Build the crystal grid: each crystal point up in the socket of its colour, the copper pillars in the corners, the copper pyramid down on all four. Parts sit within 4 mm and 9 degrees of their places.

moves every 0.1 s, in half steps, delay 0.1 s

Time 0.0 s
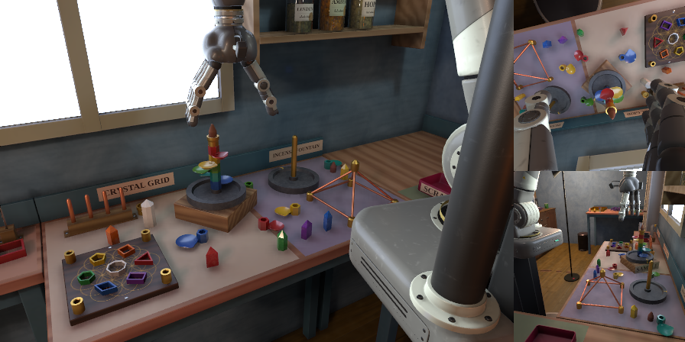C525 R488556454500600500403500477152t500408676i530590678m500590678r470590678e565461398

hold
Ri500503499r500503499
Ri500513494r500513494
Ri500520490r500520490
Ri500528482r500528482
Ri500522485r500522485
Ri500515489r500515489
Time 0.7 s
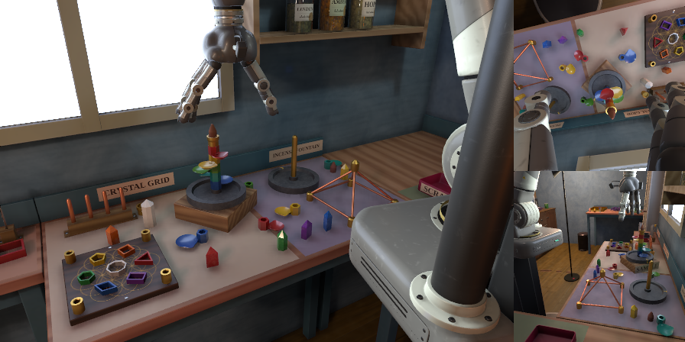C525 R488556454500600500403500477152t500408676i530609669m500590678r470609669e565461398

Ri500508494r500508494
hold
Rt500501500m500499500
R503496497t500509500m500491500
R509494492t500512500m500488500
R517508483t500511500m500489500
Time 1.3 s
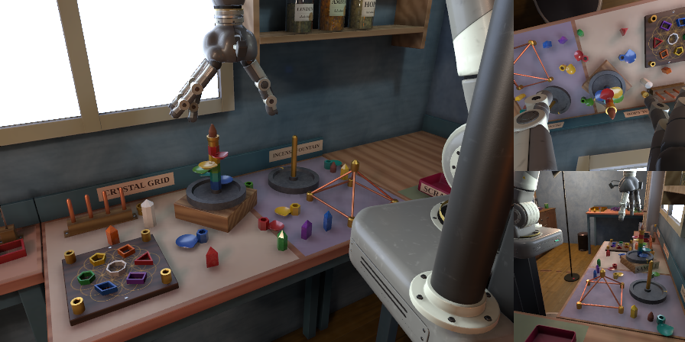C525 R488556454500600500403500477149t500412677i530624658m500585679r470624658e565461397

R526534475500502503500t500509499m500490499
R533558470499502504500t500508499m500489499
R538574464499502504500t500507500m500489500
R541582461499502504500t500507500m500488500
R543586458499502504500t500507500m500488500
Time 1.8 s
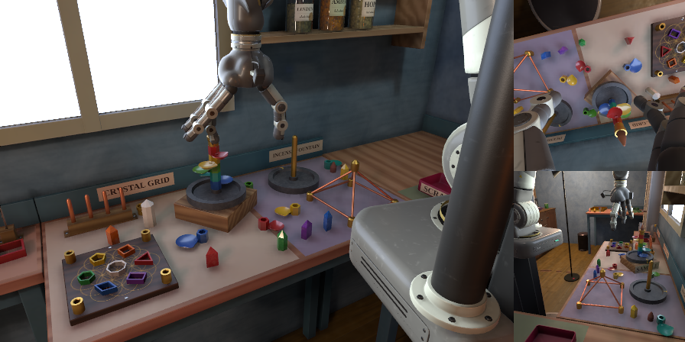C525 R496570446497600500402497478119t500425676i530623658m500567678r470623658e569459392

R543584458499504504500t500507500m500488500
R542584460499504504500t500508500m500488500
R542584460499502504500t500508500m500488500
R542584460498502506500t500509500m500488500
R540582463499502504500t500510500m500488500
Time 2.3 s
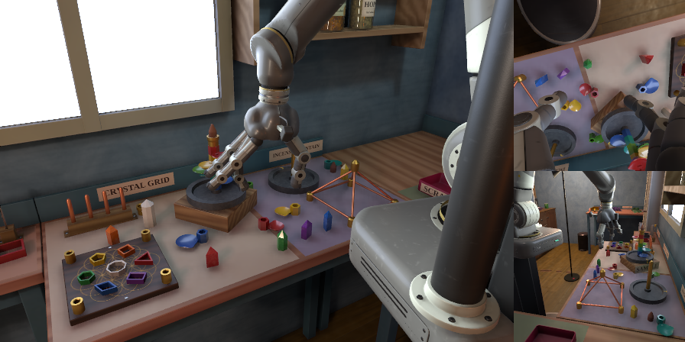C525 R508593434493600499402493481091t500435676i530623658m500549678r470623658e571458390

R537580466499502504500t500510500m500488500
R526568475t500510500m500488500
R516550487500502503500t500509500m500488500
R505530494t500511500m500489500
R501512498t500511500m500495500
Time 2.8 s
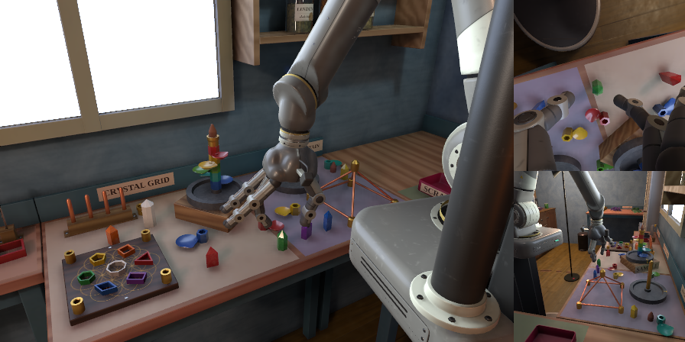C525 R515612428489599498402489483061t500448676i530623658m500532678r470623658e568461397

Rt500512500m500496500
Rt500512500
Rt500513499
Rt500505499m500498499
Rt500508498i500499500m500487496r500499500
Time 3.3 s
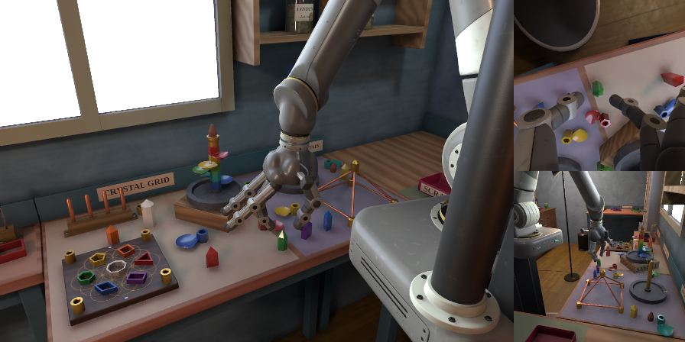C525 R515612428489599498402489483039t500465676i530623658m500527678r470623658e567461398

Rt500505500i500501499m500499500r500501499
Ri500502498m500502501r500502498
Rt500501500m500504501
R500508497t500502500i500505496m500504501r500505496
R500522497500498500500
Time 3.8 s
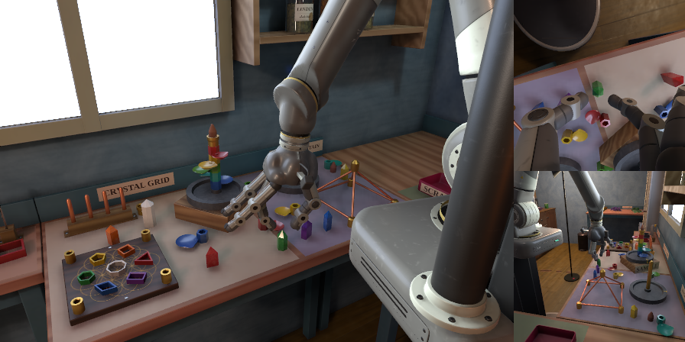C525 R515612428489599498402489483031t500470676i530622660m500525678r470622660e567461398

R500534497500496500500i500503497r500503497
R500540500i500501499r500501499
R500530500
R500512500
hold
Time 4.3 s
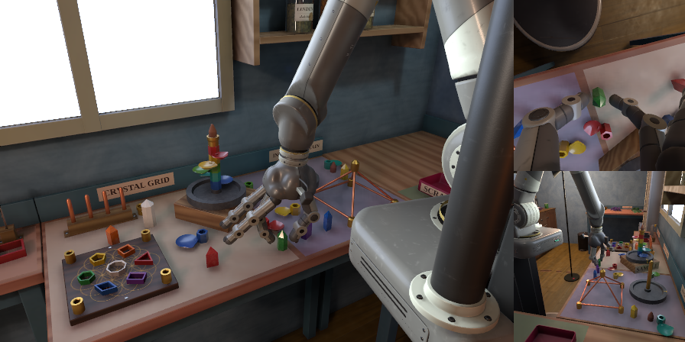C525 R515621427490599498402489481032t500471675i530625656m500526678r470625656e562465405

R501500498
Rm500499500
Rt500504500m500495500
R502502501501502498500
Rt500504500m500495500
R500502500500502500500t500504500m500495500
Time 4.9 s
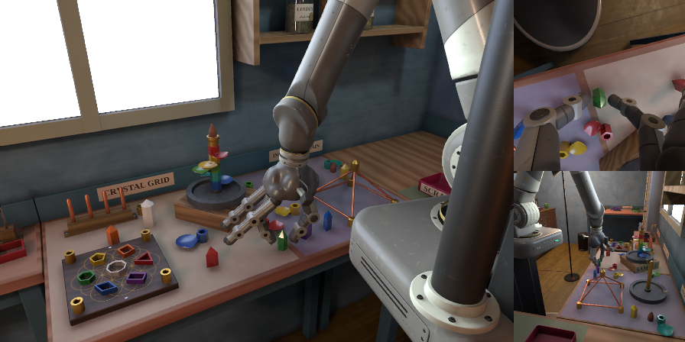C525 R515621427490599498402490482026t500473675i530625656m500523678r470625656e562465405

R500500500t500504500m500495500
Rt500504500m500495500
Rt500504501m500495500
Rt500501499i500498501m500496498r500498501
Rt500504498i500495505m500492496r500495505
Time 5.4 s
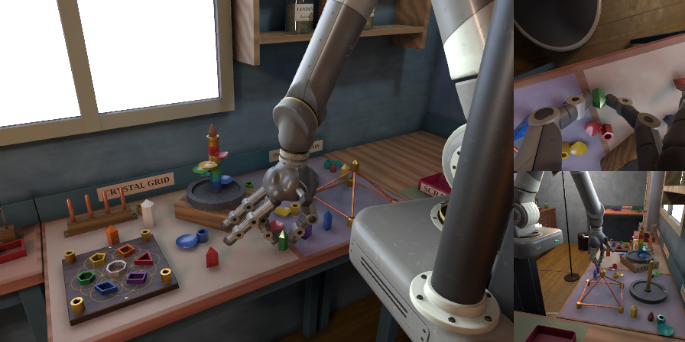C525 R515621427490599499402490483018t500478676i530625656m500518679r470625657e562465405

Rt500506497i500493506m500488495r500493506
R500498500i500492506m500489496r500492506
R500492500t500507498i500492506r500492506
R496478499i500492506r500492506
R488462495500502500500i500492505r500492505
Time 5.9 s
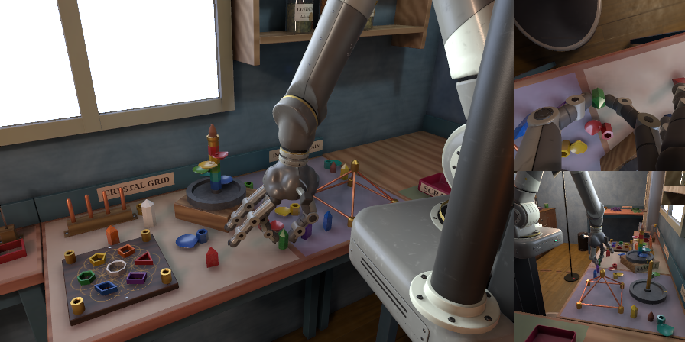C525 R515620427490599499402490483016t500477675i530616664m500517677r470616664e562464404

R468448491500506500500i500492505r500492505
R442444485500508500500i500492505r500492505
R420450477498510499500i500492505r500492505
R410458473498510499500i500492505r500492505
R404468474500510500500i500492504r500492504
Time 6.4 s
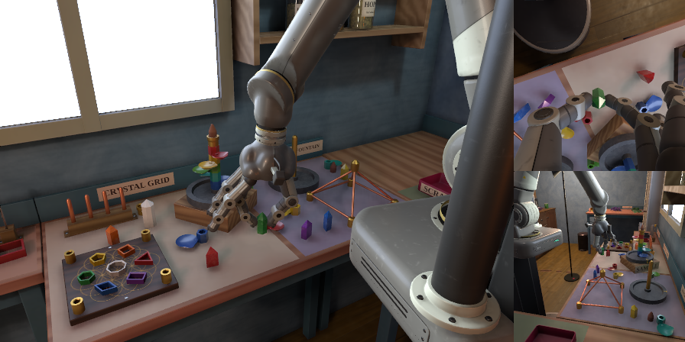C525 R500606423490600499401490489016t500478675i530603672m500517677r470603672e563461395

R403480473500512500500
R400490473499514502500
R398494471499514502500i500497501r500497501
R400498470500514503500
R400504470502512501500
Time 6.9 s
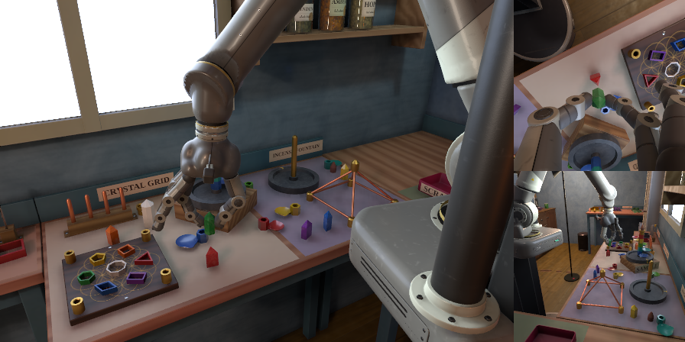C525 R473602416491600500400491502016t500478675i530596676m500517677r470596676e551465396

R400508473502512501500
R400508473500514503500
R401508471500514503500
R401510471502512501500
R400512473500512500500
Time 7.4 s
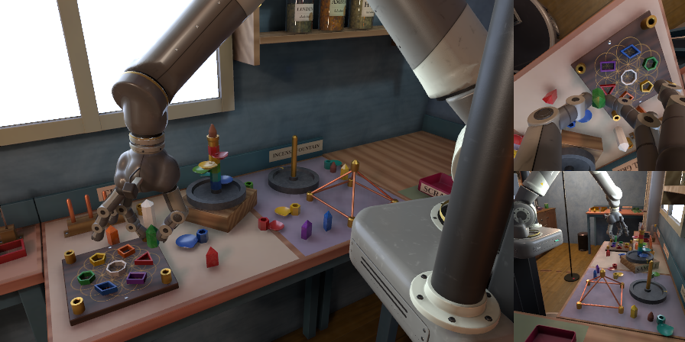C525 R445604408491600502402490515016t500478675i530595676m500517677r470595676e532475396

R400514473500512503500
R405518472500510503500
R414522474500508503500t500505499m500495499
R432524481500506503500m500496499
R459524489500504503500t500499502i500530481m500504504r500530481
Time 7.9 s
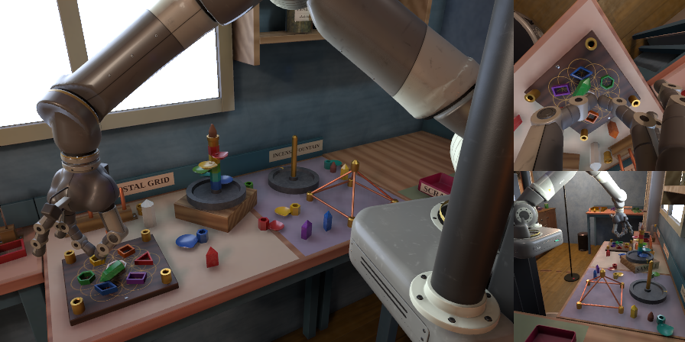C525 R419610401491600503403491524000t500484674i530595676m500507674r470595676e513490393

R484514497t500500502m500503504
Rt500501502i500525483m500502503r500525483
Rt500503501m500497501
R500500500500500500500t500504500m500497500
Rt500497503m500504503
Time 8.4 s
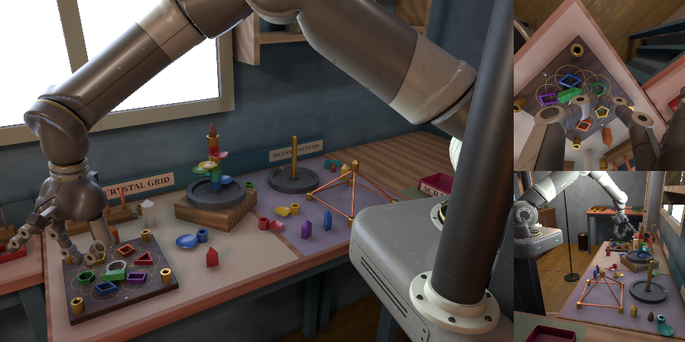C525 R416612400490599503404490525000t500485676i530624658m500508678r470624658e509495392

Rt500473508m500522506
Rt500444507m500553507
Rt500437502m500562502
Rt500447495m500560494
Rt500464491
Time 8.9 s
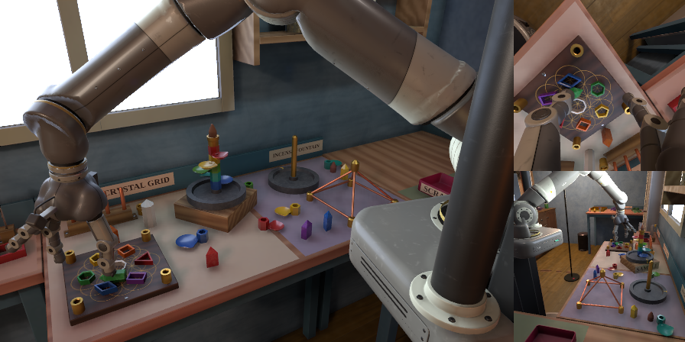C525 R416612400490599503404490525102t500435684i530624657m500561686r470624657e509496392

Rt500479493m500521494
Rt500490496m500509497
Rt500496498m500502499
R502496501500496500500t500507498m500491499
R502492501500488500500t500509499m500489500
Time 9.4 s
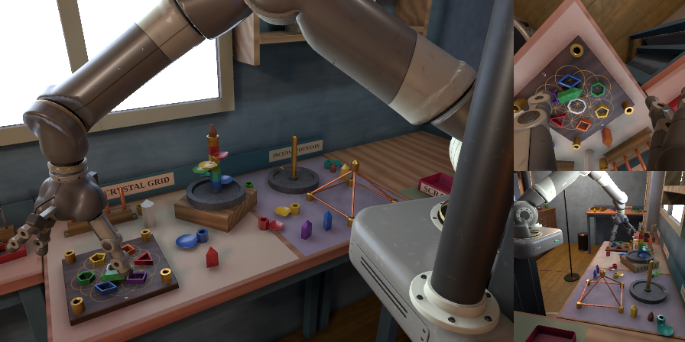C525 R416612400490599503404490525152t500410677i530624657m500589679r470624657e509496392

R503488500500478500500t500510499m500490499
R508488499500472497500t500509499m500490499
R513492500500468497500t500508500m500489500
R513498500500464497500t500507500m500488500
R516502500500464497500t500506500m500488500
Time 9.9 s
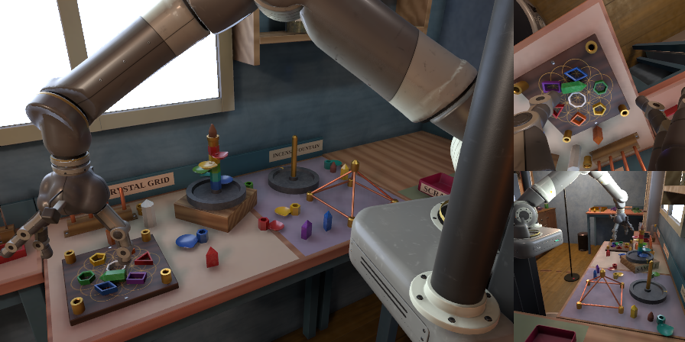C525 R418610400491600501400491501123t500424676i530624657m500570678r470624657e510494394

R516504500500464497500t500507500m500488500
R513504500498464499500t500507500m500488500
R513504500498464499500t500508499m500488500
R514504499501464498500t500509499m500488499
R514504499501464498500t500509500m500488494
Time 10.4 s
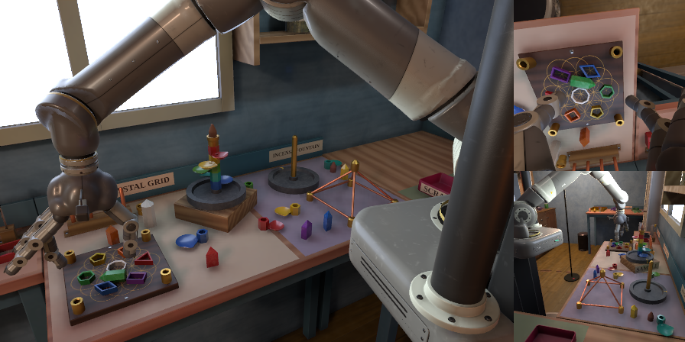C525 R421611400493600498406493466095t500434676i530624657m500553678r470624657e512494399

R511502499501464498500t500509500m500488488
R513504500500464497500t500510500m500487483
R513504500500464497500t500510500m500489488
R513504500501464498500t500510499m500490493
R513502500501464498500t500512492m500497498
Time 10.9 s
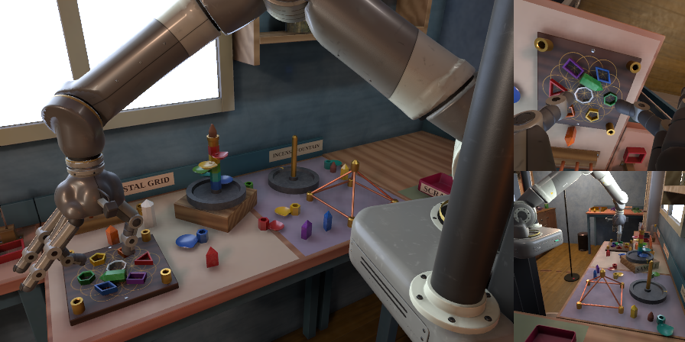C525 R425612400496600496421494438065t500445676i530624657m500534662r470624657e514494402

R513502500501464498500t500512487m500496499
R513504500501464498500t500512484
R513504498501464498500t500511488
R514504499503464500500t500509493
R514502499503464500500t500504500
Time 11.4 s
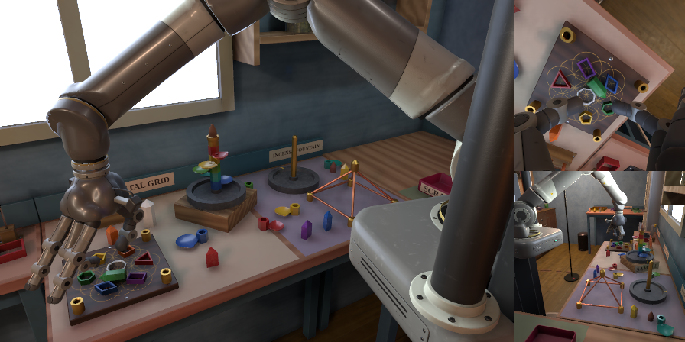C525 R428613400498600497451497413040t500465659i530624657m500528660r470624657e515494405

R514502499501464498500t500496505i500498502m500496499r500498502
R514504499501464498500t500495502i500500499m500499500r500500499
R513506500501464498500t500503498
R513506500503464500500t500507496i500499500m500499500r500499500
R511510499503464500500t500502498i500503497m500501501r500503497
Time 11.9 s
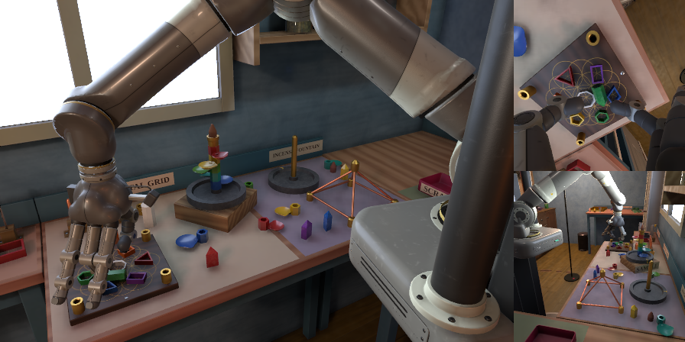C525 R432614400500600498484498401037t500466659i530621660m500526660r470621660e517494407

R508512499503466500500t500503499
R504512498501474498500t500501500i500503497r500503497
R503510500500482500500i500503497m500501500r500503497
R502506501500490500500
R502504501500496500500i500506494r500506494
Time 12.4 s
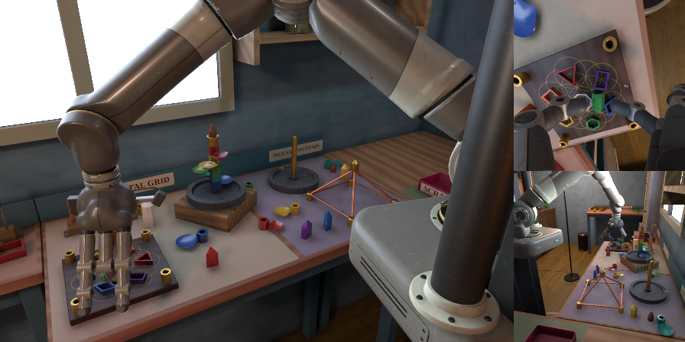C525 R434617400500600500509500400034t500470658i530618663m500527660r470618663e517495409

hold
hold
R501508498503502500500t500502500m500498500
R501518498504502501500i500505495m500497499r500505495
R501522498504502501500t500503499i500503498m500494498r500503498
